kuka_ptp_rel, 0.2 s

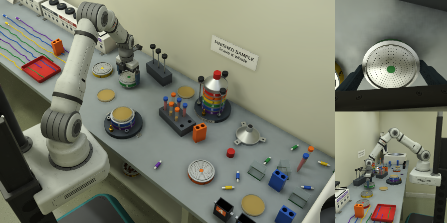R joints -35 49 94 0 37 20, 537 333 36, 0 0 -100, 26 -97 0, 107. Torso joints 531. Base. Camera -146 -852 1203, 43 54 -72, 79 -62 0

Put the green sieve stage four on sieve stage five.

PTP_REL {A1 0.40, A2 -4.96, A3 3.05, A4 -0.01, A5 1.90, A6 -0.14}
GRIP(97.1)
